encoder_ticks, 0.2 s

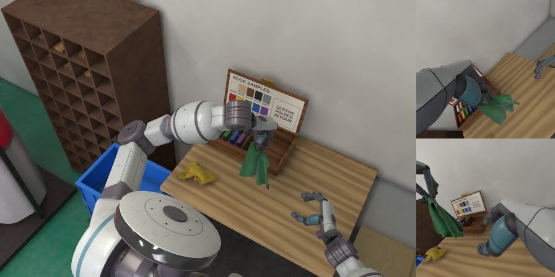R joints 68 78 -65 127 33 -10 100, 620 -184 199, 16 83 -53, 98 -6 20, 60, tips 21 18 153, 30 98 155, 6 98 154. L joints 97 31 -52 115 58 -101 50, 678 24 366, 0 0 -100, -96 29 0, 0, tips 19 -48 154, 31 -61 154, 6 -64 154. Torso joints 486. Base. Camera -220 -305 1524, 54 34 -77, 52 -85 -1
2819,2938,1309,3491,2421,1932,3190,60,21,18,153,30,98,155,6,98,154,3149,2406,1459,3361,2702,895,2613,0,19,-48,154,31,-61,154,6,-64,154,486,0,0,2048

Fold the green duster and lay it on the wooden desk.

2693,2907,1432,3506,2255,1888,3373,60,21,18,154,30,98,155,6,98,154,3159,2411,1446,3363,2696,887,2646,0,26,-84,138,28,-39,145,7,-54,149,486,0,0,2048
